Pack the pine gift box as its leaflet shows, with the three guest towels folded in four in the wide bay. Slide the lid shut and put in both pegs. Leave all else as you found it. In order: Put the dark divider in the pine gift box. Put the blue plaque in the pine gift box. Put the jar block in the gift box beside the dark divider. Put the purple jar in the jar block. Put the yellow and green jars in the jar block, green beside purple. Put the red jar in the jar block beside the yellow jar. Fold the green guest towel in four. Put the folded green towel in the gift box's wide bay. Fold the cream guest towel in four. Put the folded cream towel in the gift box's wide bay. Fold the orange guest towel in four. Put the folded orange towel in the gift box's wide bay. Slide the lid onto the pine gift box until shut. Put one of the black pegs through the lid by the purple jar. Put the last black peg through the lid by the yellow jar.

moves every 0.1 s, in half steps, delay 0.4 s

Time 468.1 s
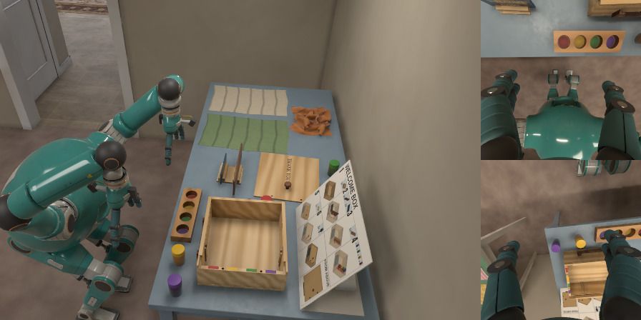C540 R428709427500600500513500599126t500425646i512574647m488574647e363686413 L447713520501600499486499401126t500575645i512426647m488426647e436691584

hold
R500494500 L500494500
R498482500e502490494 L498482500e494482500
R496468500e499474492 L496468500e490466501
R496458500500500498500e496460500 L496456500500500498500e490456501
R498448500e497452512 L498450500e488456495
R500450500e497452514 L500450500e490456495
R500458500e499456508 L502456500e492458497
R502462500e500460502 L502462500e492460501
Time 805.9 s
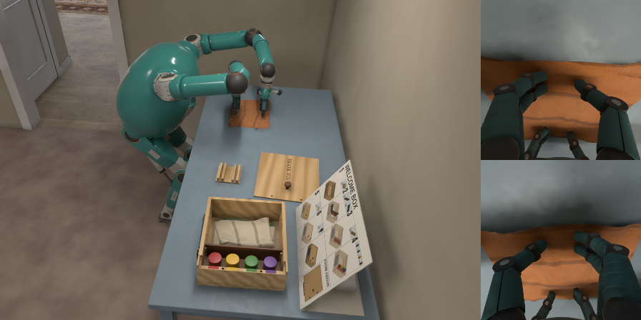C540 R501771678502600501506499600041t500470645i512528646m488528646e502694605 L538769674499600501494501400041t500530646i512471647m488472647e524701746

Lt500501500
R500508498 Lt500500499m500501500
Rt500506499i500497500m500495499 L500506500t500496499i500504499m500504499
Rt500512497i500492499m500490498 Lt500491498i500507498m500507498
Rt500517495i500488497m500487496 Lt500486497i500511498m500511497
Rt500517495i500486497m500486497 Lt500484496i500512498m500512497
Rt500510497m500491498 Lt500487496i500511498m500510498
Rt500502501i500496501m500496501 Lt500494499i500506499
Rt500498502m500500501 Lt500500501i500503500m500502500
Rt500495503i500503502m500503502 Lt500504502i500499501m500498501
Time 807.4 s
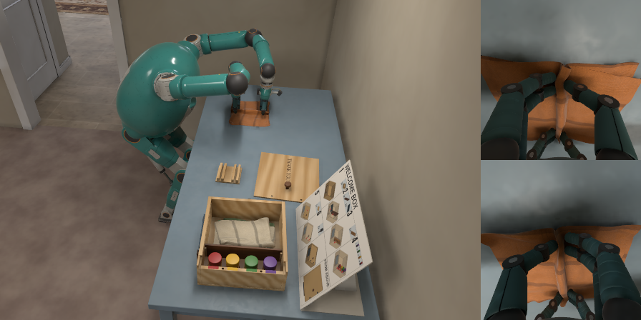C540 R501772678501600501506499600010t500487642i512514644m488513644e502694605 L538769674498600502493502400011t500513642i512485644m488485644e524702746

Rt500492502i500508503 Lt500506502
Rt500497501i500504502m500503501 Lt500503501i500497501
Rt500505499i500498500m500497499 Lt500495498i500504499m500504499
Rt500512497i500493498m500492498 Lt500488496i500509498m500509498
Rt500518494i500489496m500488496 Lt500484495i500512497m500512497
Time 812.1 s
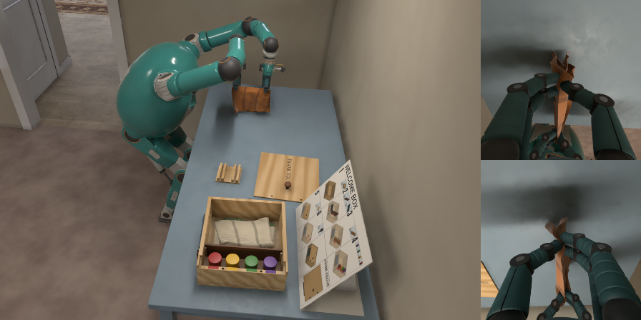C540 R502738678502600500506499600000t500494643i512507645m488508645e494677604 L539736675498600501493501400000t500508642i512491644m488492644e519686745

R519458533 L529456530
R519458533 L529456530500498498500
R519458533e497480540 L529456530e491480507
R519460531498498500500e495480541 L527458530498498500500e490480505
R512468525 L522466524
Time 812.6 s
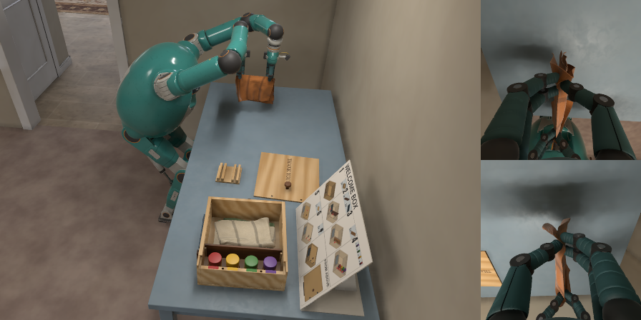C540 R507725685502600500506499600000t500494643i512507645m488508645e494673611 L543723680498600501494501400000t500508642i512491644m488492644e517681747

R508476519 L519476516
R503486510 L513488509
hold
R496500502
hold
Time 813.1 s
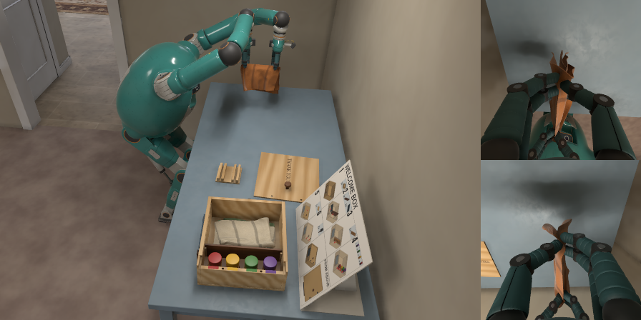C540 R512714692502600499505500600000t500494643i512507645m488508645e494669621 L549712688497600500495500400000t500507642i512491644m488492645e515677749

hold
hold
hold
hold
hold
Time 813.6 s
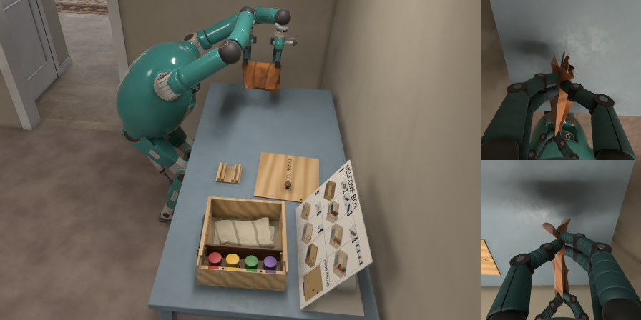C540 R513713693502600499505500600000t500494643i512507645m488508645e494668623 L550710689497600500495500400000t500507642i512491644m488492645e514676749

hold
hold
hold
B500498500
B500496500
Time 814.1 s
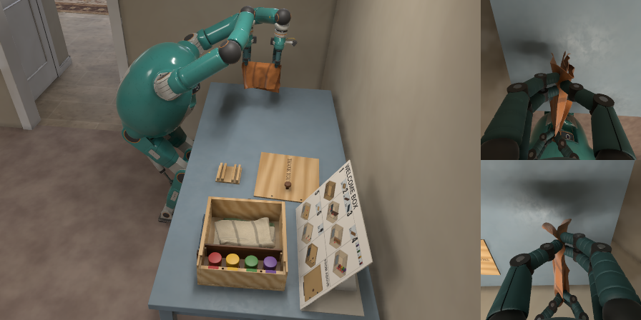C540 R513713693502600499505500600000t500494643i512507645m488508645e494668623 L550710689497600500495500400000t500507642i512491644m488492645e514676749

B500494500
B500492500
B501490500
B501489500
B501487500
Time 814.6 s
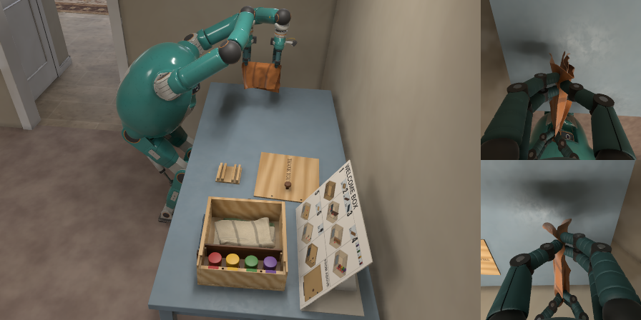C540 R513713693502600499505500600000t500494643i512507645m488508645e494668622 L550710688497600500495500400000t500507642i512491644m488492645e514676748

B500485500
B500483499
B501481499
B501480500
B501478500
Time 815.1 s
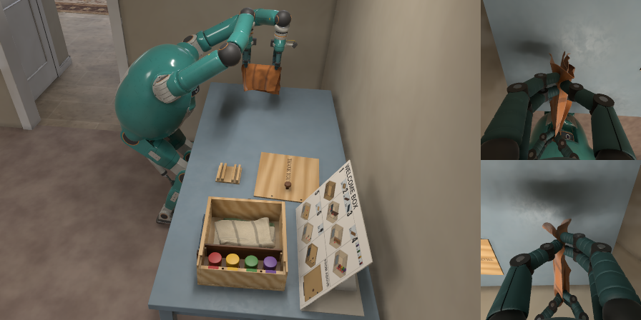C540 R513713687502600499505500600000t500494643i512507645m488508645e494668616 L550710683497600500495500400000t500507642i512491644m488492645e514676742

B501476500
B501475500
B501473500
B501472499
B501471499
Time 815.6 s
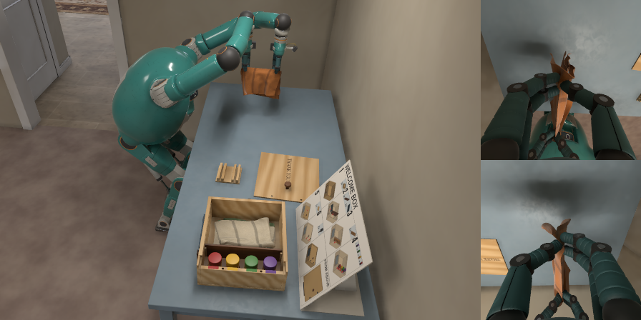C540 R512713677502600499505501600000t500494643i512507645m488508645e493668606 L549710672497600500495500400000t500507642i512491644m488492645e513676732

B501469499
B501468500
B501467500
B501466500
B501465499
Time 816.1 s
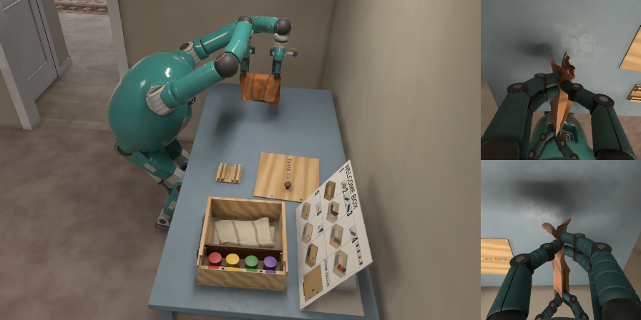C540 R511713662502600499505500600000t500494643i512507645m488508645e491668591 L547710657497600500494500400000t500507642i512491644m488492645e512676717

B502464499
B502463500
B502462500
B501461499
B501461499
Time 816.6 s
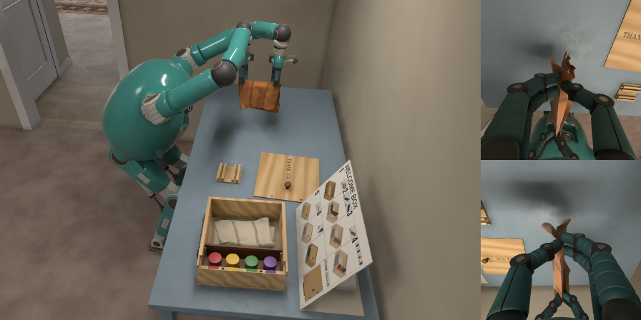C540 R509713643502600499506500600000t500494643i512507645m488508645e489668572 L545710638497600500494500400000t500507642i512491644m488492645e510676698

B501461500
B502461500
B502460499
B502459499
B501459499
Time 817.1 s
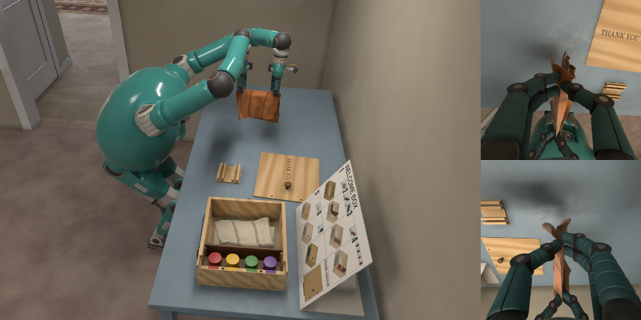C540 R507713622502600499506500600000t500494643i512507645m488508645e487668551 L543710617497600500494500400000t500507642i512491644m488492645e508676677

B501459500
B501460500
B502460500
B502460499
B502460499
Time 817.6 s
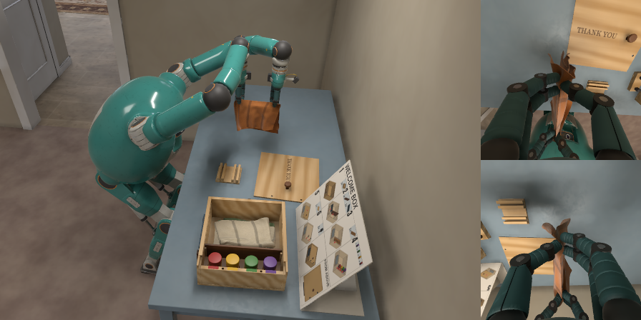C540 R505713600502600499506500600000t500494643i512507645m488508645e485668529 L541710595497600500494500400000t500507642i512491644m488492645e506676655

B501460499
B501461500
B501462500
B502463499
B502463499
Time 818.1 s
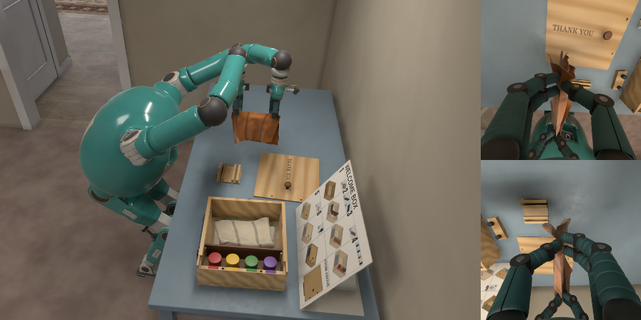C540 R503713578502600499506500600000t500494643i512507645m488508645e483668507 L539710573497600500494500400000t500507642i512491644m488492645e504676633

B501464500
B501465500
B501466499
B501467499
B501468500
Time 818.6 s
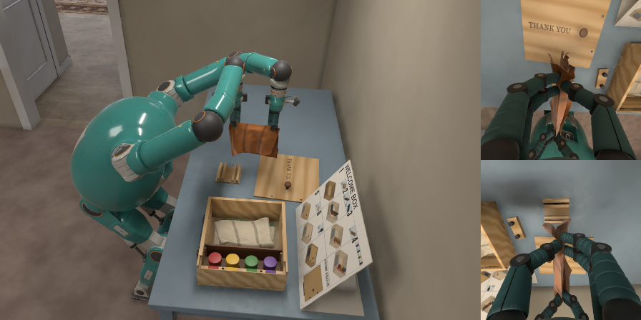C540 R500713557502600499506500600000t500494643i512507645m488508645e480668486 L537710551497600500493500400000t500507642i512491644m488492645e502676612

B502470500
B502471500
B501472499
B501473499
B501475500
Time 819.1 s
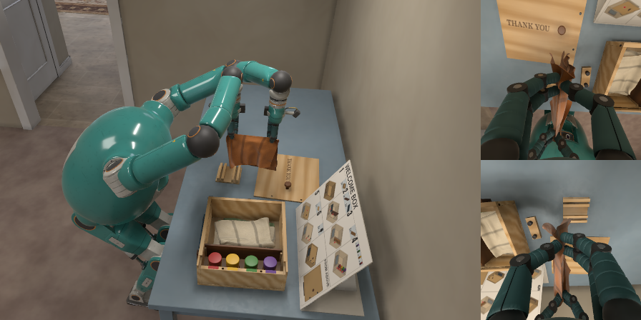C540 R499713540502600499507500600000t500494643i512507645m488508645e478668467 L535710534497600500493500400000t500507642i512491644m488492645e500676593

B501477500
B500478500
B500480500
B501482500
B501483499
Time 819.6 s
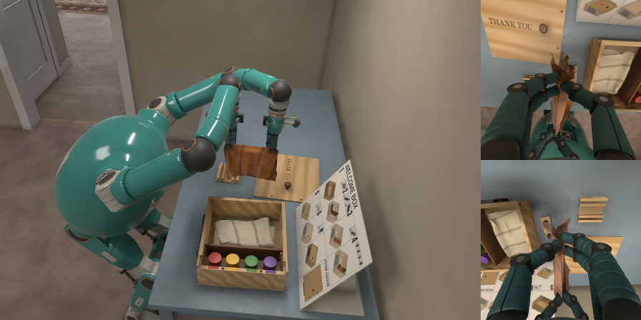C540 R497713523502600500507500600000t500494643i512507645m488508645e477668452 L533710517497600500493500400000t500507642i512491644m488492645e499676578

B501485500
B500487500
B500489500
B500491500
B501492500
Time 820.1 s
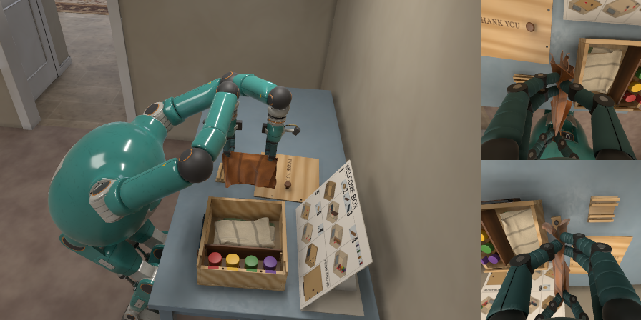C540 R496713512502600499507500600000t500494643i512507645m488508645e475668441 L532710507497600500493500400000t500507642i512491644m488492645e498676567

B501494500
B500496500
hold
hold
hold
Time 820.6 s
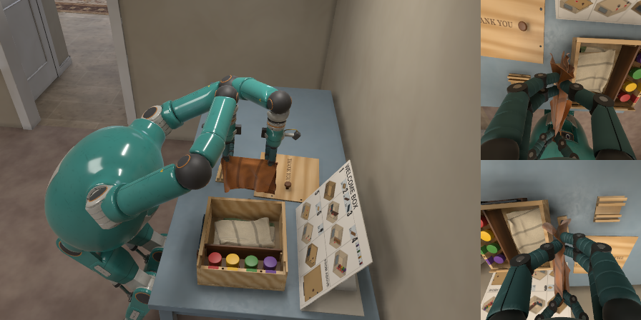C540 R495713506502600499507500600000t500494643i512507645m488508645e475668436 L532710501497600500493500400000t500507642i512491644m488492645e497676561

hold
hold
hold
R500500500 L500500500500500500500
hold
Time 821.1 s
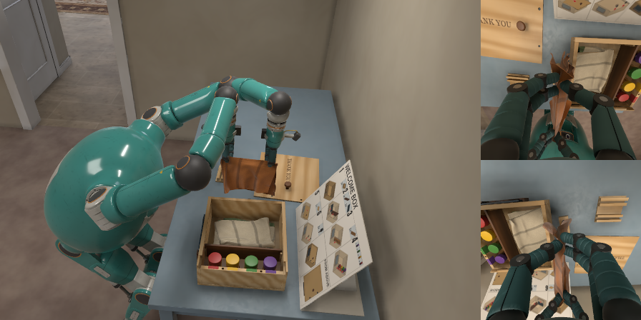C540 R495713505502600499507500600000t500494643i512507645m488508645e475668435 L532710500497600500493500400000t500507642i512491644m488492645e497676560

hold
hold
hold
hold
hold
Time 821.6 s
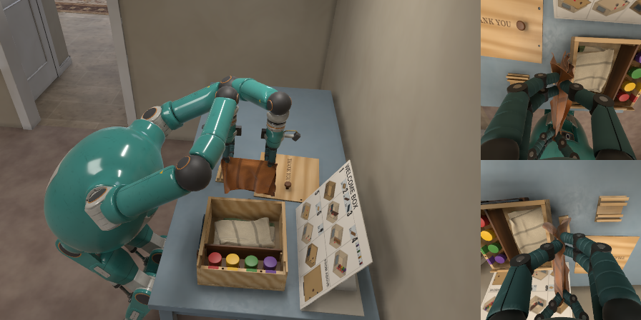C540 R495713505502600499507500600000t500494643i512507645m488508645e475668435 L531710500497600500493500400000t500507642i512491644m488492645e497676561

hold
hold
hold
hold
hold
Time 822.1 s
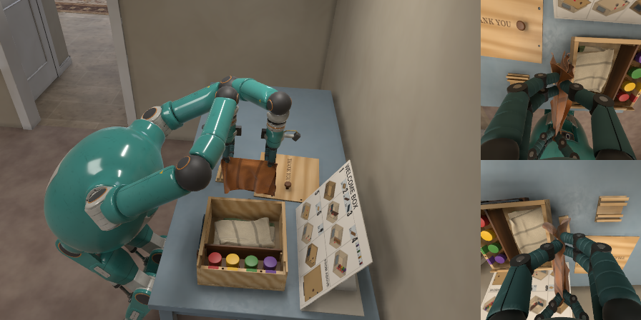C540 R495713505502600499507500600000t500494643i512507645m488508645e475668435 L531710500497600500493500400000t500507642i512491644m488492645e497676560

hold
hold
hold
R489502509 L495502510
R480504520500498500500 L486502521
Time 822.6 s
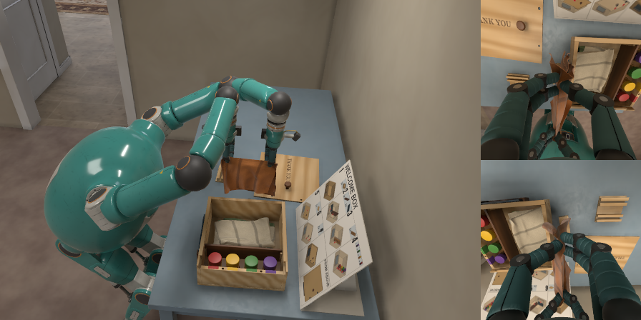C540 R495713505502600499507500600000t500494643i512507645m488508645e475668435 L531710500497600500493500400000t500507642i512491644m488492645e497676560

R474506526 L480502528498498498500
R474508524498498500500 L478504530
R478516520 L482512528
R483526513500498500500 L488520521
R489536507 L491532511
R494542500 L496540502
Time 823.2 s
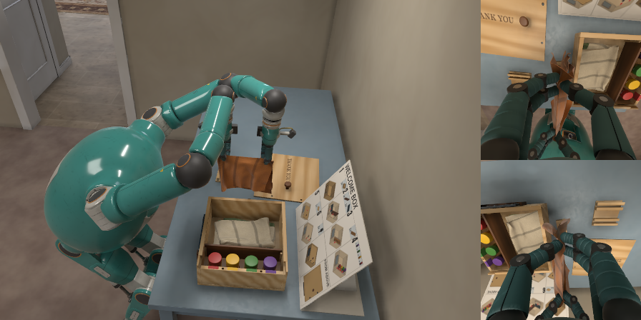C540 R491714509502600499506501600000t500494643i512507645m488508645e475668437 L528711504498600500494500400000t500507642i512491644m488492645e497676566

R498544494e507512489 L500542498
R499540490 L500542494
R502534480 L503538486
R506528469 L506532475
R509522461 L509524463
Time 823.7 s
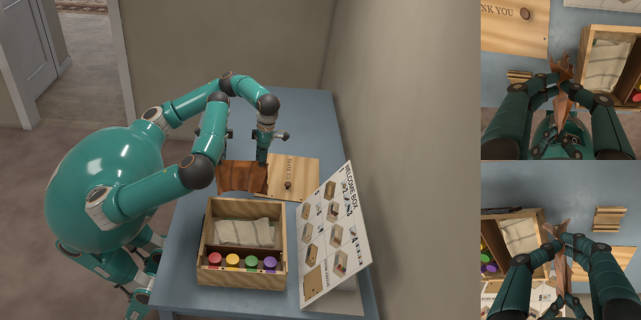C540 R488722511502600499505501600000t500494643i512507645m488508645e476670438 L525718508498600500494499400000t500507642i512491644m488492645e497679574

R510520455 L510520455
R510518453 L512518453
R510516453 L512518455
R510516453e491508459 L512516455
R508516455e489506459 L510516455e502504456
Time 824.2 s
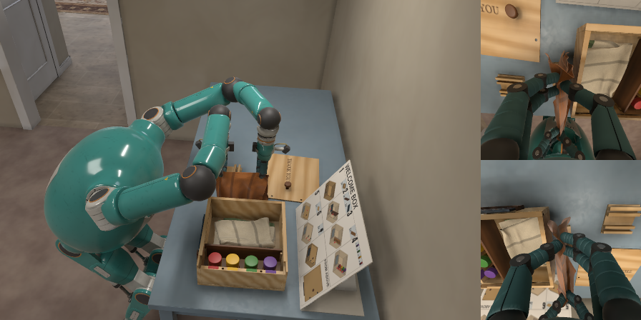C540 R490730504502600499505501600000t500494643i512507645m488507645e478674431 L526726501498600500494500400000t500507642i512491644m488492644e499682571

R506518455 L510518453e498502456
R506520455 L508518455e500508456
R505520459 L507520459
R501522462 L503520462
R499524464 L501522464
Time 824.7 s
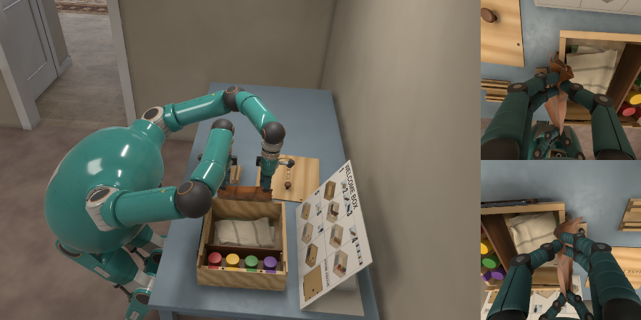C540 R492734491502600499505501600000t500494643i512507645m488507645e476677419 L529731489498600500494500400000t500507642i512491644m488492644e501685558

R497524464 L499522464
R497524464 L499522464
R497524464 L499524464
R495524464 L499524464
R497524464 L499524464
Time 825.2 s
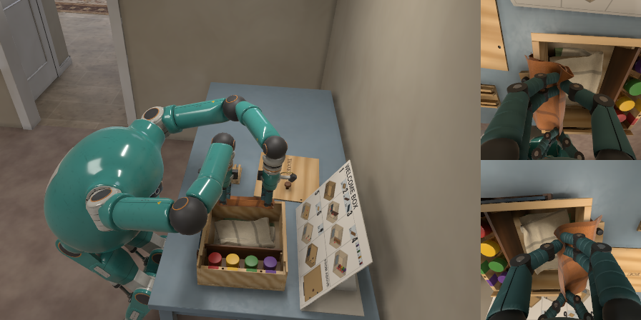C540 R493740480502600499505501600000t500494643i512507645m488507645e473681409 L530737478498600500494500400000t500507642i512491644m488492645e501688547

R497524464 L499524466
R497526466e482508471 L499524468
R498524472 L498522472
R496520478 L498522478
R499522482 L501520482
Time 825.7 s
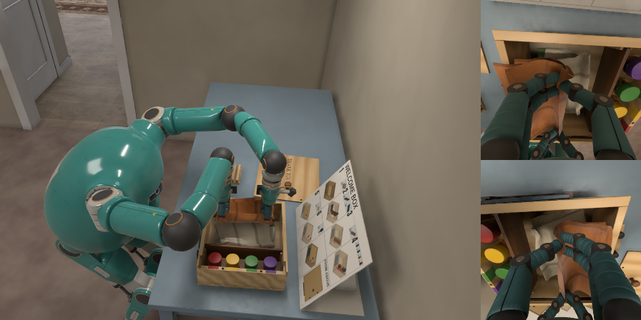C540 R493746471502600499505501600000t500494643i512507645m488507645e470685400 L529743468498600500494500400000t500507642i512491644m488492644e500692537

R499522484 L501520484
R499522484 L501522486
R499524484 L499522484
R499524484 L499522484
R499522484 L501522484
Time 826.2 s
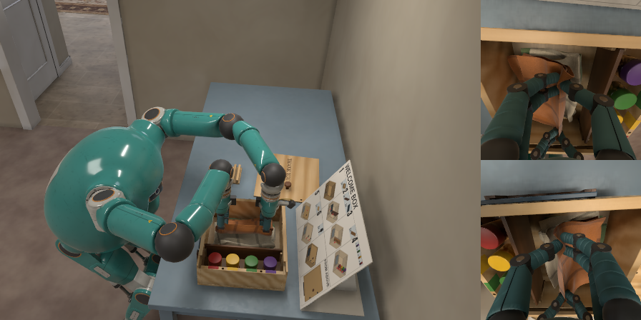C540 R492752464502600499505501600000t500494643i512507645m488507645e466688394 L529749461498600500494500400000t500507642i512491644m488492644e499696529

R499522484 L499522486
R499520486 L499518488
R497512492 L499510492
hold
hold
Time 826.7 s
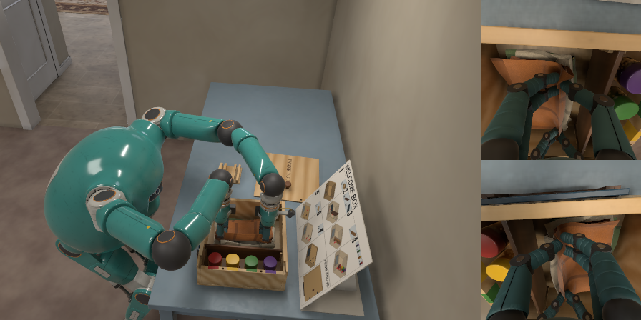C540 R492758460502600499505501600000t500494643i512507645m488507645e465691391 L529755457498600500494500400000t500507642i512491644m488492644e497700525

R500500502 L502500504m500511495
R500500504t500508496i500493497m500493497 L502500506t500493497i500507498m500505498
R500500506t500494501i500505500m500505500 L502500506t500505501i500496501m500495501
R501500508t500485502i500513501m500513501 L500500506t500513503i500489502m500488502
R501500508t500483502i500514501m500514501 L500500506t500515503i500488502m500486502
R500498506t500487502 L498498506
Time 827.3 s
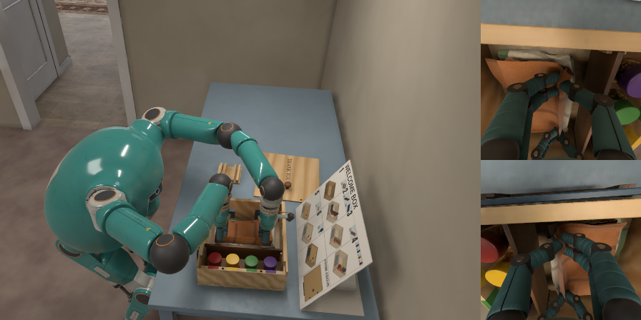C540 R492760458502600499505501600000t500494643i512507645m488507645e464693389 L528757456498600500494500400000t500507642i512491644m488492644e497701523

R500490502t500494501i500505501m500505501 L500490504t500505501i500496501m500495501
R500480500t500499500i500501500 L500480500i500499500m500499500
R500474500 L500474500
R500472500m500499500 L498472500
R500472502 L500470500
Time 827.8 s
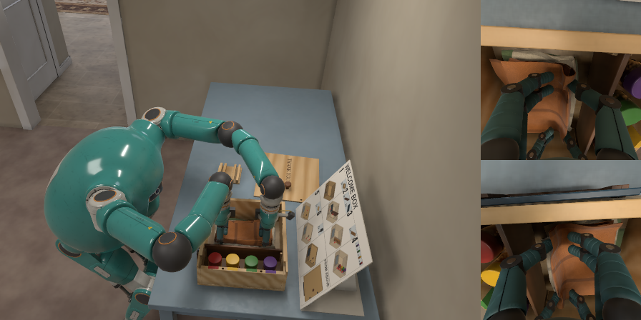C540 R492760460502600499505501600024t500479645i512520646m488520646e465693391 L529757457498600500494500400024t500521645i512480647m488480647e498701525

R500472504t500499500i500501500m500500499e494480502 L500470502i500499500
R500470504m500501500 L500470504
R500464506t500498500i500502500m500502500 L500466506t500502500i500498500m500498500
R501454510 L501456512
R499446516t500498500i500502500m500502500 L501446516t500503500i500498500m500497500
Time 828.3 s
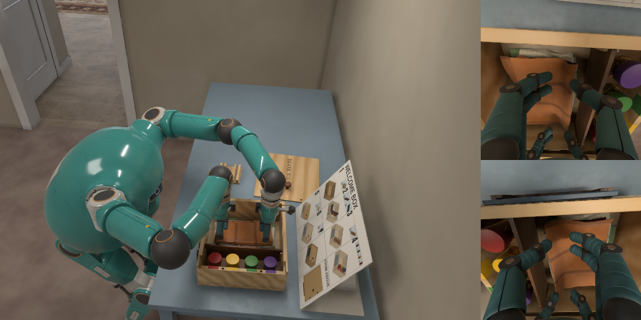C540 R492753460502600499505501600026t500478645i512521646m488521647e464690391 L529750457498600500494499400026t500522646i512479647m488479647e497698524

R500440520i500502500m500502500 L501440518i500498500
R499440518t500497500i500503500m500503500 L501438518t500502500i500497500m500497500
R501440518i500502500 L501440518m500498500
R501446516i500502500m500502500e500472520 L501446516t500502500i500498500
R501458514e497476514 L501458512m500499500
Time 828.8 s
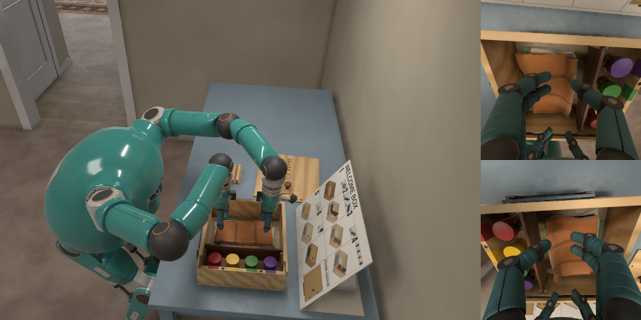C540 R492742463502600499505501600030t500476645i512523647m488523647e464685393 L529739460498600500494500400030t500524646i512477647m488477647e496692526

R499470508 L501470508
R500484504 L500486504
hold
L500500500
hold
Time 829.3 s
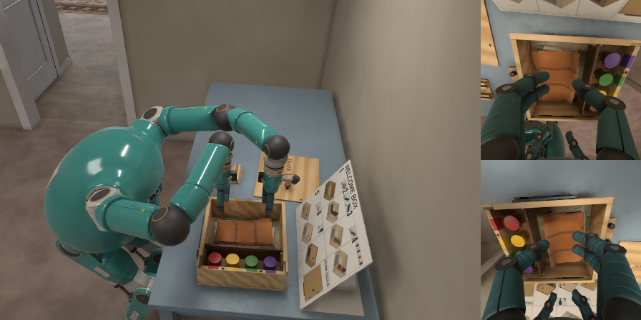C540 R492727467502600499505501600035t500473645i512526647m488526647e464678399 L529724464498600499494499400035t500527646i512474647m488474647e494685527

hold
B500503500
B500508500
B501514500
B501520501
B501525501
B502529501
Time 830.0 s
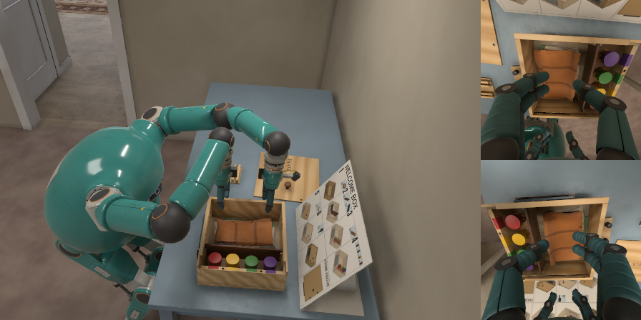C540 R492725468502600499505501600036t500473645i512526647m488526647e464677400 L529722465498600500494500400036t500527646i512474647m488474647e493684527

B502532501
B502534501
B502535501
B502535501
B501534501
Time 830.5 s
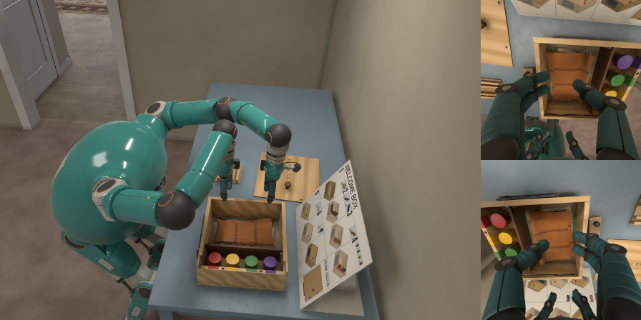C540 R495725480502600499504501600036t500473645i512526647m488526647e467677411 L531722477498600500494500400036t500527646i512474647m488474647e495684539

B501533500
B502530500
B502526501
B501521501
B500516501
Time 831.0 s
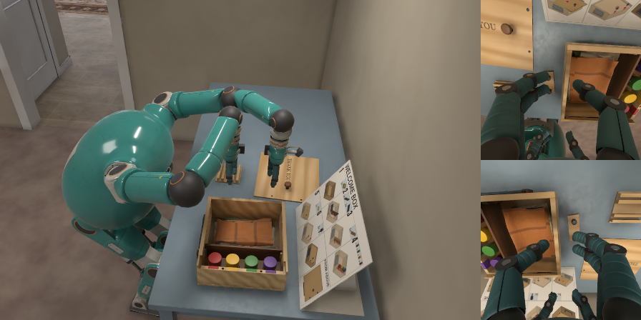C540 R499725499502600499504501600036t500473645i512526647m488526647e471677430 L535722496498600500494499400036t500527646i512474647m488474647e499684558

B500510500
B500505500
hold
hold
hold
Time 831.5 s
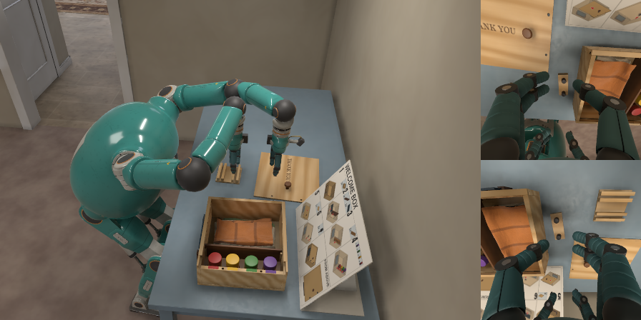C540 R501725512502600499504501600036t500473645i512526647m488526647e473677443 L538722510498600499495499400036t500527646i512474647m488474647e501684571

hold
hold
R506500496 L501500512500496500500
R511500491 L502500528500492500500t500501500i500498500m500498500
R515500491 L504498548500486500500
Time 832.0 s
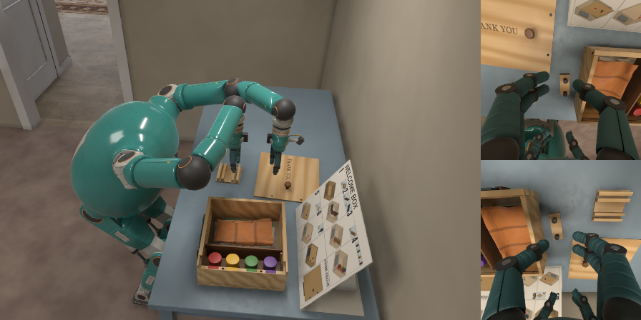C540 R501725513502600499504501600036t500473645i512526647m488526647e474677444 L538722510498600500495500400036t500527646i512474647m488474647e502684572

R515500493 L505498562500480500500t500503500i500497500m500497500
R514500495 L506498572500476500500
R516502495 L506498580502474500500t500503500i500497500m500497500
R520504500 L507498584502474500500i500498500m500498500
R525504506500502500500t500499500i500501500m500501500 L507498584500474500500t500503500i500497500m500497500
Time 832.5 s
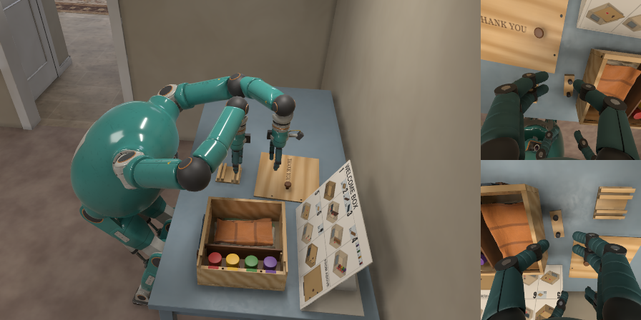C540 R504725512502600499504501600036t500473645i512526647m488526647e474678444 L538722518498600499503499400038t500528646i512473647m488473647e504683580

R535506515 L507498584500474500500t500502500m500498500
R544510521500502500500t500498500i500502500m500502500 L507498584502474500500t500503500i500497500m500497500
R552512524500502502500 L503498582502474500500
R556512528500504502500t500498500i500502500m500502500e527504540 L495498581502474500500t500503500i500497500m500497500e484492574
R557514530500504500500 L482498578502474500500e478488574
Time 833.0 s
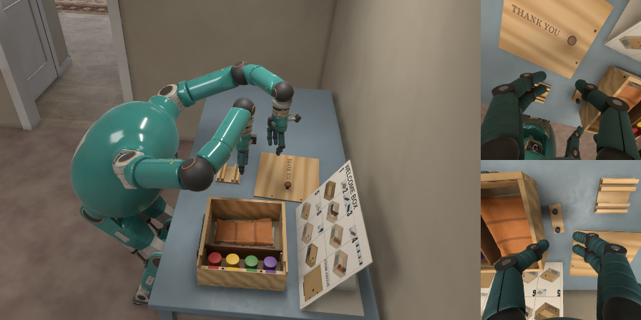C540 R509726512502600499505501600036t500473645i512526647m488526647e475679445 L540722540499600499527499404046t500532646i512469647m488469647e508681603

R557512530502504500500t500498500m500502500 L472498575500474500500t500503500i500497500m500497500
R558514527i500501500m500501500 L464498571500474500500
R558516525500502500500i500501500m500501500 L458500570500474500500t500503500i500497500m500497500
R554520526500504500500m500501500 L456500570500474502500
R552526526i500501500 L456500570502474502500t500503500i500497500m500497500
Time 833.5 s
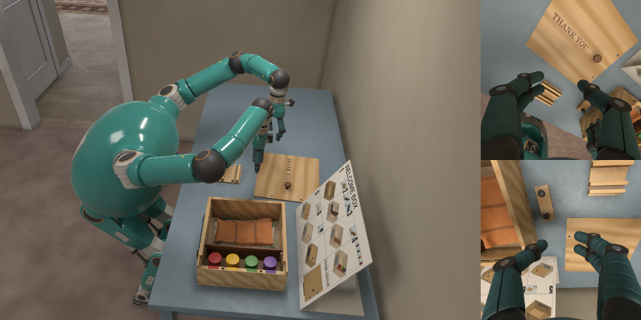C540 R524729519500600499507501600041t500470645i512528647m488528647e483681456 L538721562500600500550500413052t500535646i512466647m488466647e504680624

R550534524500502498500 L454500570502474502500
R546538522500502498500 L454500570500474500500t500503500i500497500m500497500
R542542523500504498500 L456500572500474500500
R540546521e515522539 L456498572500474502500t500503500i500497500m500497500
R540546521 L456498570500474502500
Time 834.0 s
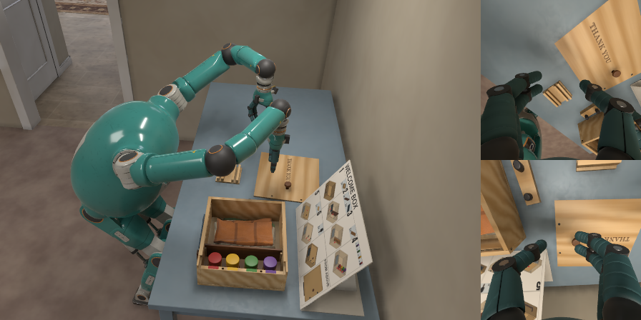C540 R539735526499600500510500599043t500469645i512529647m488530647e491685469 L527721581500600500570500429059t500539646i512463647m488463647e495680645

R538544519502502500500 L455500568502476502500t500503500i500497500m500497500
R533538515 L459500562502478502500
R527532512500502498500 L466500553500480500500i500498500m500498500
R519524511 L473500540500486500500
R513516507 L482500528500490502500
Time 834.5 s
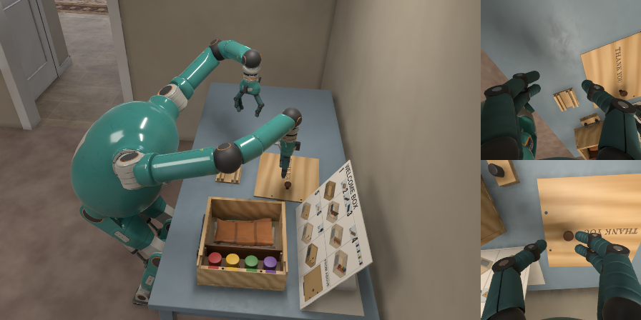C540 R551747532500600500512500599043t500469645i512530647m488530647e496692480 L514721601500600499585499448065t500542646i512459647m488459647e481684663

R508508503 L491500513
hold
L500500500502500500500
hold
R500502500i500499500m500499500
